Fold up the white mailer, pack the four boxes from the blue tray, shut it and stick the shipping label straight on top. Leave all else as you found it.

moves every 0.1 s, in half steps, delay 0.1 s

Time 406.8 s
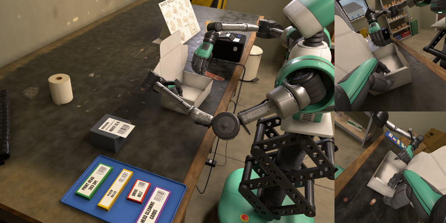C535 R555662569497600495451494413031t515524625i520570625m505570625r488571621l473572609e641624626 L523670512538592506461522411000t514458622i516440625m506455562r489458553l478458551e559649444

R496518502i501501500 L500512503489498506500t503488495i503518493
R499520501 L504508501490498518500t503489496i502517494
R499522504i500502501 L506502502490498526500t502490496i501516494
R500522503i500503502m499500501 L507496501495498530500t502491497i502515495
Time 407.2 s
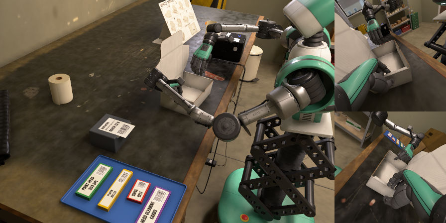C535 R554664568496600494450493413030t515524625i521568624m505570625r488571621l473572609e641624626 L523671512531595503461516409000t515458622i516439626m506455562r489458554l478458551e560650441

R500522503m499501501 L506494500500498530500i502513496
Ri500504502 L504494498504498525500i502512496
L501496499505500518500i502511496
L499498499505500510500
